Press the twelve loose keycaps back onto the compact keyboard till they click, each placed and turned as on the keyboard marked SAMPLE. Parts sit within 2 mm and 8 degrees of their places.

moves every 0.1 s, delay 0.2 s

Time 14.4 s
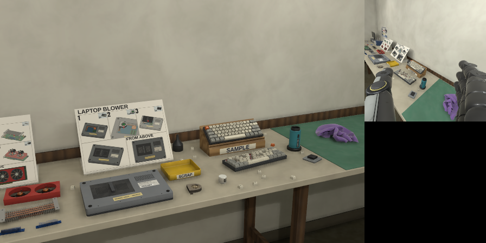C518 R716578636415507553551485584152t500408676i530590678m500590678r470590678e757459600

hold
Ri500503499r500503499
Ri500513494r500513494
Ri500520490r500520490
Ri500528482r500528482
Ri500522485r500522485
Ri500515489r500515489
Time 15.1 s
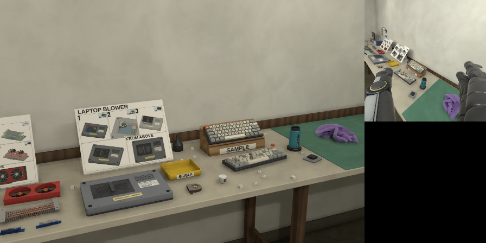C518 R716578636415507553552485584152t500408676i530605672m500590678r470605672e757459600

Ri500508494r500508494
hold
hold
R498499500t500504500m500497500
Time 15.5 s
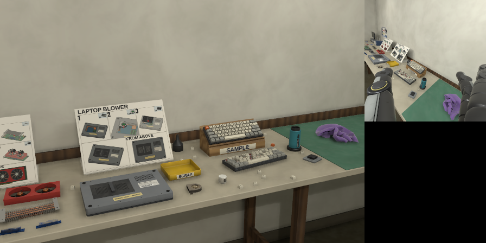C518 R716578636415507553552485584152t500407676i530624657m500590678r470624657e757459600

R494498500499501499500t500507500m500493500
R486496500498502497500t500510500m500490500
R476494500497503495500t500511500m500489500
R464491500495504494500t500510499m500490499
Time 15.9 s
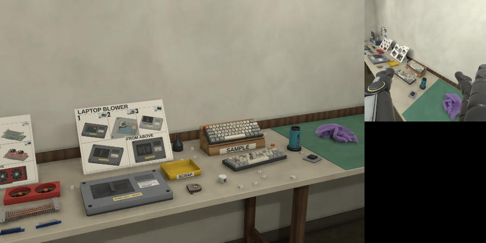C518 R715578637416508554552485584149t500412676i530624658m500585679r470624658e756458600

R455490501493506492500t500508499m500489499
R449489502492507491500t500506499m500489499
R446489501491507491500t500506500m500489500
R446491501491506491500t500507500m500489500
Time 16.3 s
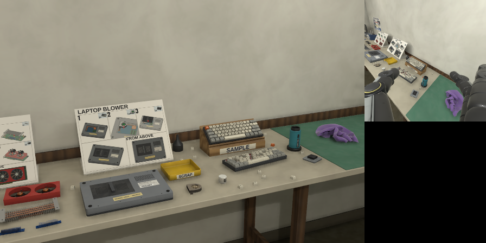C518 R699575637421520558557486581124t500424676i530623658m500571678r470623658e744447598

R446493501491506490500t500508500m500489500
R445495501491507490500t500509500m500489500
R445497501490507491500t500509500m500488500
R445500501490507491500t500509500m500488498
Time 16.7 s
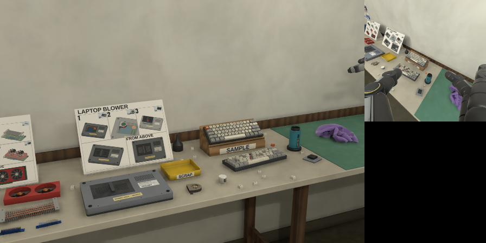C518 R676572637431538561562489577104t500431676i530623658m500558678r470623658e723431593

R446503502490506491500t500509500m500488492
R445505503490506491500t500509500m500488488
R445507503490506491500t500509500m500489485
R446510502490507491500t500509500m500490489
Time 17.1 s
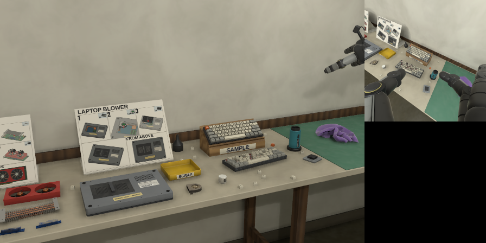C518 R653573637442555560568492573079t500440676i530623658m500543673r470623658e701421584

R447511503490507492500t500510496m500490494
R448513503490506492500t500511491m500490498
R449514503491505493500t500511487m500490500
R454513502492505494500t500511485m500495500
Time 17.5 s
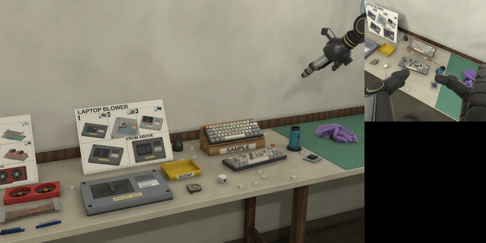C518 R631578637454569556573494568055t500451675i530623658m500530660r470623658e681417576

R462511502493504494500t500510489m500495500
R474508501495503496500t500509494m500496500
R485505501497502498500t500507498
R494502501t500506500
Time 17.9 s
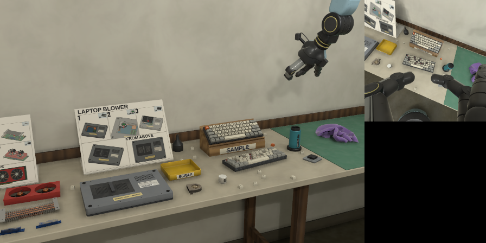C518 R613584637464579550577495564033t500465658i530623658m500522660r470623658e665420571

R498500501500500499500t500505501
Rt500506501
Rt500505500
Rt500505500
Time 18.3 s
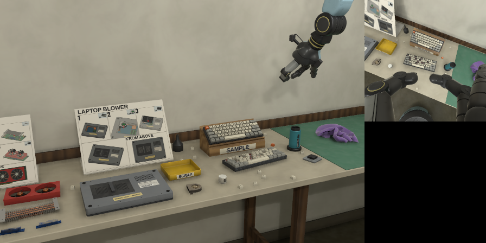C518 R610585638466580549578495563024t500472658i530623658m500519660r470623658e660421570

R500501500t500501499i500501499m500498499r500501499
R500504499t500503498i500498501m500493497r500498501e498504499
R500508499t500502500i500501499m500501500r500501499e499508498
R500512500t500503499i500501499m500497499r500501499e500513499
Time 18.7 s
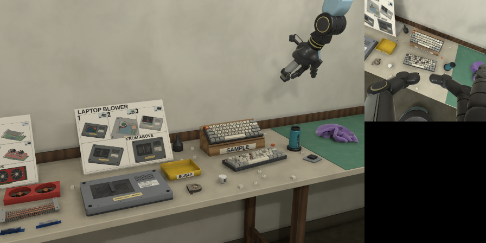C518 R610586637466580549578495563018t500477657i530622659m500518659r470622659e659422569

R500516500t500501501i500505496m500504502r500505496e500516499
R500520500i500505496m500502501r500505496e500520500
R500524500e499523501
R500527500e498525503
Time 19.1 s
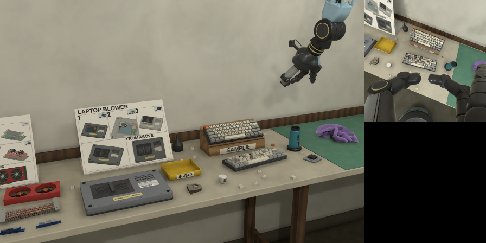C518 R610592637466580549578495563015t500478658i530622659m500517659r470622659e659427569

R500525500e499524503
R500522500e500521501
R500520500e500520500
R500519499e500519499
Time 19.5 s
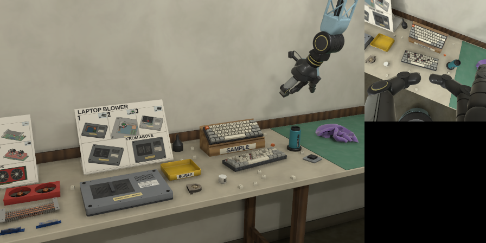C518 R610602638466580549578495563017t500478658i530623658m500519660r470623658e659437570

R500520500e500520499
R500521500e500521500
R500521500e500521500
R500519500e501520499
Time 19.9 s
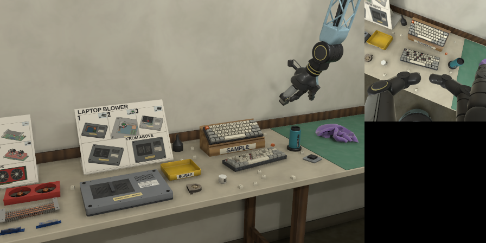C518 R610611637466580549578495563017t500478658i530623658m500519660r470623658e659446570

R500521500e501521499
R500522500e500522500
R500522500e500521500
R500522500e500521500
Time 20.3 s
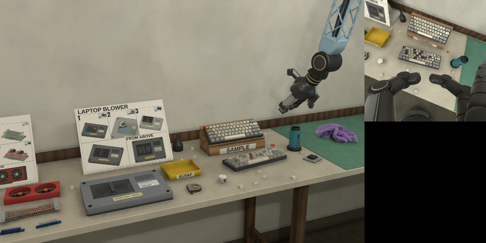C518 R610620637466580549578495563017t500478658i530623658m500519660r470623658e659455570

R500521499e500521499
R500521499e500521499
R500522500e500522500
R500522500e500522501
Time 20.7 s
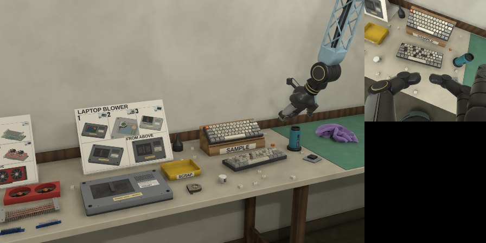C518 R610629637466580549578495563017t500478658i530623658m500519660r470623658e659464570

R500520500e501520500
R500520500e500520499
R500522500e500522500
R500523500e500522500
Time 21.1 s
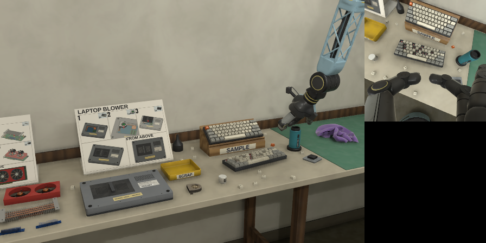C518 R610638637466580549578495563017t500478658i530623658m500519660r470623658e659473570

R500522500e500522500
R500521500e500521500
R500520500e500520499
R500521500e500521500
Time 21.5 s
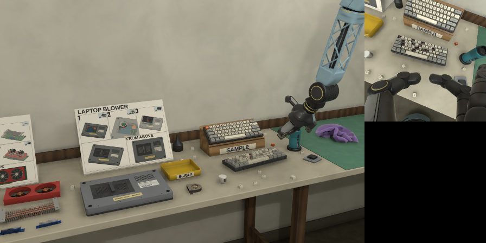C518 R610648637466580549578495563017t500478658i530623658m500519660r470623658e659483570

R500520499e501520500
R500517500e501518498
R500513500e502515496
R500509500e502511497
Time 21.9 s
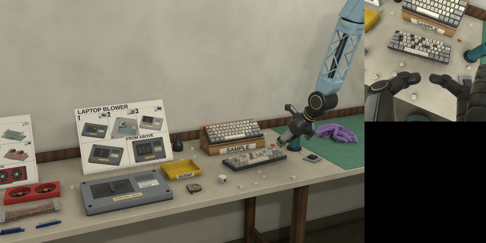C518 R610657637466580549578495563017t500478658i530623658m500519660r470623658e659492570

R500505500e501505499
Re500502501
hold
hold
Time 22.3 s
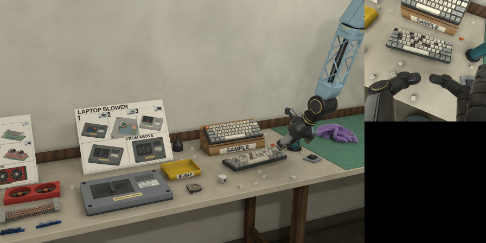C518 R610660638466580549578495563017t500478658i530623658m500519660r470623658e659496569

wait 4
R501501500498500499500t500497500m500503500
R502502502496501497500
R503504505493503495500t500498500
R502507506490505493500t500499500
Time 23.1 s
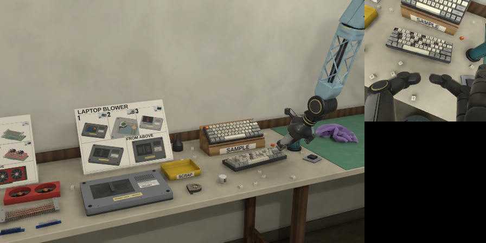C518 R610660637466581548578495563018t500478658i530623658m500519660r470623658e660496569

R499510505488507492500
R494510504488509491500
R488511502488512492500
R482512499488513493500
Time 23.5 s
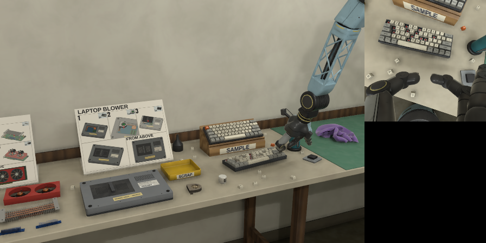C518 R611663639477589539581496558022t500476658i530623658m500522660r470623658e655498568

R478513498489514494500
R475513497490515495500
R472514495490515495500e466529492
R471514494491515496500
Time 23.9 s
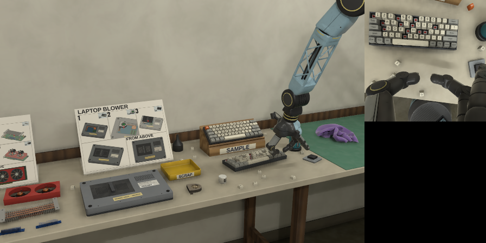C518 R605669639492597525590496543022t500476658i530623658m500522660r470623658e639506562

R471515495491515497500
R470514494491516499500
R473513494492515499500
R477511495494513500500
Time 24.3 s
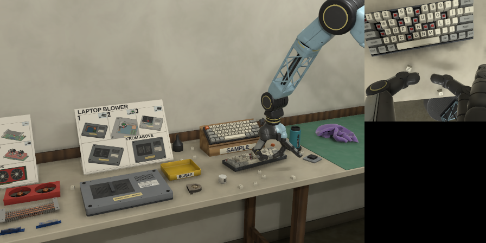C518 R593675636503599511597495522022t500476658i530623658m500522660r470623658e626519559

R484508496496509500500
R491504498497505500500
R497502499
hold
